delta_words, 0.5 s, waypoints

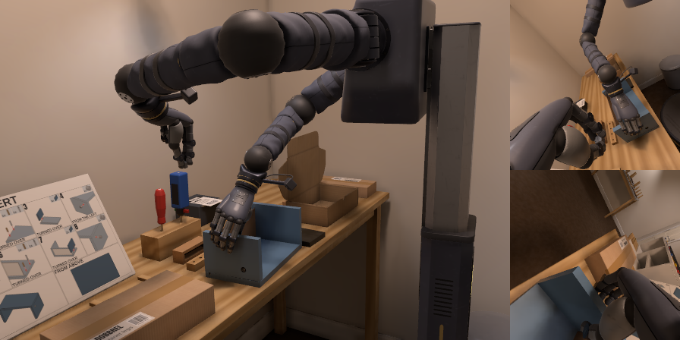R -74 463 1173, -28 95 14, -32 5 -95, 40, tips 15 19 124, 21 74 126, 4 75 125, -12 75 122, -28 77 109. L -162 220 1053, 6 98 17, -36 18 -92, 4, tips 15 -34 124, 24 -51 126, 7 -55 126, -10 -43 56, -22 -42 51. Base. Camera 569, -1 23 97, 100 4 0

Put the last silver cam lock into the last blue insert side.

R left 1 down 5 tipaway 0 close 10t500505500i500494500m500495500r500495500l500495500 L right 0 close 4t501486496i498505498m499508497r500500500l500500500 B500500500
